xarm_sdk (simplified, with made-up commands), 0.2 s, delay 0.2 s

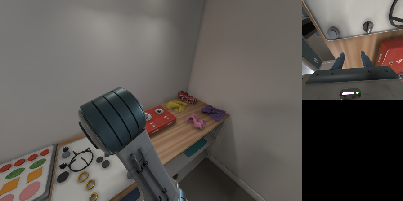R 376 17 90, -1 -32 -95, 100 -3 0, 51. Base. Camera 1 104 711, 74 -44 -51, -51 -86 0
arm.set_servo_cartesian([375.9, 16.8, 89.9, 179.8, 18.9, 88.2])
arm.set_gripper_position(396)
base.move(0.0, 0.0, 0.0)

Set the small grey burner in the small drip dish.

arm.set_servo_cartesian([324.0, 59.3, 66.3, 179.7, 20.1, 74.8])
